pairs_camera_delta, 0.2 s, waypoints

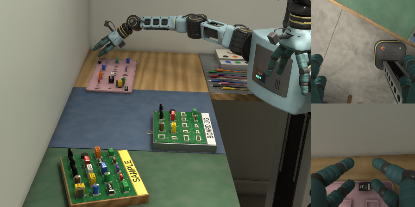R -271 -254 2244, -80 54 25, 2 -39 92, 25, tips 19 -20 131, 19 21 131, -19 20 132, -19 -20 131. L 336 -59 1160, -4 91 40, -44 -38 81, 112, tips 19 66 131, 19 -66 131, -19 -66 131, -19 66 131. Base. Camera 755, 5 -91 -40

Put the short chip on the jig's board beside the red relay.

R: position x=-3 y=+1 z=+4 rotation rx=+0.3 ry=+0.8 rz=+0.7 grip=+1 thumb thumb_x=+0 thumb_y=+0 thumb_z=+0 index index_x=+0 index_y=+0 index_z=+0 middle middle_x=+0 middle_y=+0 middle_z=+0 ring ring_x=+0 ring_y=+0 ring_z=+0 | L: position x=+0 y=+0 z=+0 | base forward=+0 left=+0 turn_left=+0.0
